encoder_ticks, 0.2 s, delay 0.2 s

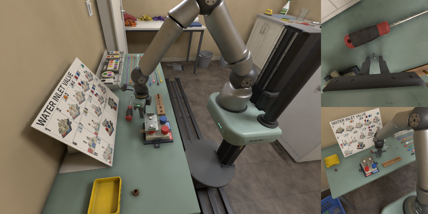R joints 11 34 13 111 -13 36 29, 520 -1 834, 0 0 -100, -32 -95 0, 24. Torso joints 481. Base. Camera 515 555 1379, -11 -73 -67, -99 13 3
2172,2436,2201,3311,1902,2463,2379,24,481,0,0,2048

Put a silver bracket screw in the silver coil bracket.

2171,2437,2200,3312,1901,2459,2380,0,481,0,0,2048
